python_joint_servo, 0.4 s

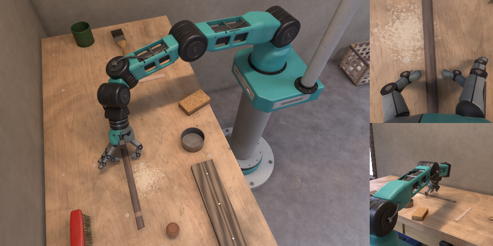R joints -9 74 36 -46 49 49, 682 271 14, 10 49 -87, 99 0 11, 34, tips 0 -25 108, 19 82 113, 0 24 109, -19 82 113. Camera 621 724 811, -17 -55 -82, -95 31 0
arm.servo_j([-0.162, 1.287, 0.623, -0.799, 0.863, 0.847])
arm.gripper.move(0.034)
arm.move_thumb(0.000, -0.025, 0.108)
arm.move_index(0.019, 0.082, 0.113)
arm.move_middle(0.000, 0.024, 0.109)
arm.move_ring(-0.019, 0.082, 0.113)

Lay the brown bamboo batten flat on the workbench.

arm.servo_j([-0.161, 1.298, 0.602, -0.808, 0.869, 0.857])
arm.move_index(0.019, 0.086, 0.108)
arm.move_ring(-0.019, 0.086, 0.108)
